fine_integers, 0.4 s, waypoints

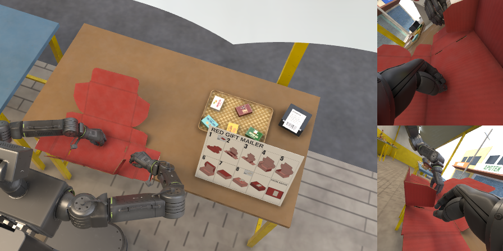R 411 -208 860, -3 54 -84, 40 78 49, 2, tips 12 32 104, 17 47 105, 3 46 106, -11 47 102, -23 49 92. L 458 -5 815, 0 0 -100, -43 90 0, 2, tips 13 -32 105, 17 -47 106, 3 -47 105, -10 -47 102, -23 -49 91. Base. Camera -138 -606 2533, 44 12 -89, 34 -94 4
41079,-20788,85962,-5732,-28330,-8188,240,1244,3169,10450,1736,4697,10537,338,4641,10560,-1080,4697,10210,-2301,4878,9217,45806,-467,81543,-6953,30603,10,242,1322,-3213,10488,1745,-4715,10571,325,-4715,10513,-1049,-4720,10196,-2283,-4893,9140,0,0,0

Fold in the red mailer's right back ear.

48976,-24707,86656,-6168,-28131,-8089,252,1253,3111,10442,1827,4698,10534,284,4724,10558,-1083,4712,10216,-2303,4918,9217,45666,-374,80672,-6982,30629,44,536,1229,-3005,10582,1851,-4817,10667,326,-4722,10512,-1049,-4772,10193,-2313,-4895,9138,1,-2,-1
